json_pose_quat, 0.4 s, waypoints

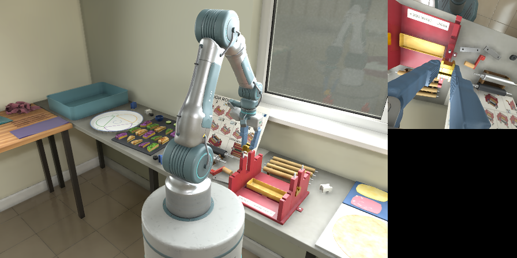R 193 -390 207, 1 0 -100, 96 30 1, 27. Base. Camera -671 417 838, 76 -48 -43, -53 -85 0
{"arm": {"position": [0.193, -0.390, 0.207], "rotation": [0.003, 0.593, 0.805, 0.004], "gripper": 0.027}, "base": [0.000, 0.000, 0.000]}

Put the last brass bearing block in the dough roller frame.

{"arm": {"position": [0.190, -0.393, 0.194], "rotation": [0.002, 0.593, 0.805, 0.001], "gripper": 0.017}}
